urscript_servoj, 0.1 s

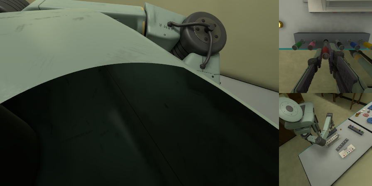R joints -43 115 -72 110 -60 97 128, 119 401 146, 0 0 -100, 50 -87 0, 14. Torso joints 611. Base. Head 60 49. Camera 195 67 477, 33 57 -76, 87 -50 0
servoj([-0.7471, 2.0110, -1.2590, 1.9188, -1.0485, 1.6876, 2.2425])
rq_move(225)
set_torso([0.611])
set_base([0.000, 0.000, 0.0000])
set_head([1.0467, 0.8562])

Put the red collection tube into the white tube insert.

servoj([-0.7338, 2.0170, -1.1752, 1.8493, -1.0207, 1.7892, 2.0807])
rq_move(229)
